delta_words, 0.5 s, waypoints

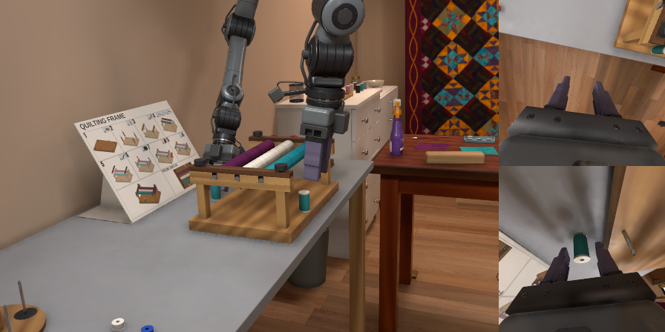R -123 422 1359, -21 87 -45, 91 0 -42, 50. L 110 250 876, -12 99 6, 42 0 91, 44. Base. Camera 1262, -2 26 97, 100 6 0

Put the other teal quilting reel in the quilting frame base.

R down 3 tipaway 0 close 40 L right 0 tipaway 0
